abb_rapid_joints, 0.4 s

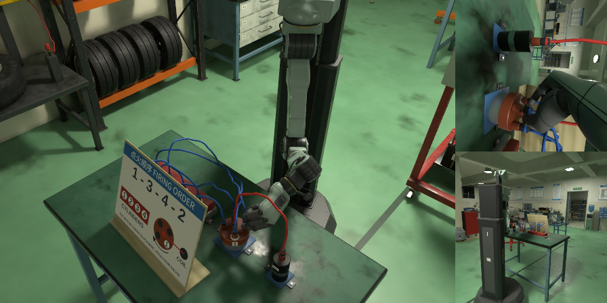R joints -24 22 102 -48 -83 -20, 689 60 915, 18 -77 -61, 98 21 2, 11, tips 19 35 148, 21 78 150, 8 52 89, -14 48 80. Torso joints 553. Base. Camera 1470 389 1920, -68 -35 -64, -45 90 -1
MoveAbsJ [-23.9,22.3,102.3,-48.5,-83.4,-19.7], vmax, fine, tool0;
g_MoveTo 10.8;
Set_thumb [19.2,34.8,148.4];
Set_index [20.7,77.6,149.9];
Set_middle [8.2,51.8,88.9];
Set_ring [-13.7,48.4,79.6];
Set_torso [553.3];
Set_base [0.0,0.0,0.0];

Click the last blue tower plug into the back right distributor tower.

MoveAbsJ [-18.1,24.8,106.6,-32.8,-90.3,-19.5], vmax, fine, tool0;
g_MoveTo 6.8;
Set_thumb [19.2,37.8,148.4];
Set_index [20.7,74.1,149.4];
Set_middle [8.1,51.6,88.8];
Set_ring [-13.7,48.5,79.5];
